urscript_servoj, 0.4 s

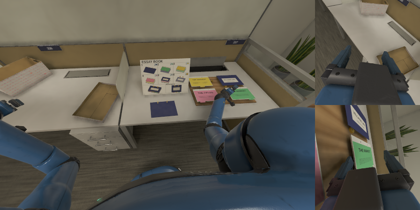R joints 46 32 57 -58 -26 -20, 536 -807 835, 36 -90 -24, -6 -28 96, 94. L joints 34 34 133 0 -109 0, 516 514 1118, 70 48 -53, 57 -82 0, 94. Torso joints 553. Base. Head -17 52. Camera 102 -21 1471, 58 -17 -79, -29 -96 0
servoj([0.8042, 0.5665, 0.9905, -1.0104, -0.4490, -0.3448]) # right
rq_move(0) # right
servoj([0.5979, 0.5867, 2.3272, -0.0045, -1.9023, -0.0005]) # left
rq_move(0) # left
set_torso([0.553])
set_base([0.000, 0.000, 0.0000])
set_head([-0.2895, 0.9154])

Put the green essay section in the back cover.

servoj([0.8263, 0.7069, 0.7002, -1.2938, -0.3693, -0.0348]) # right
set_base([0.000, 0.000, 0.0003])
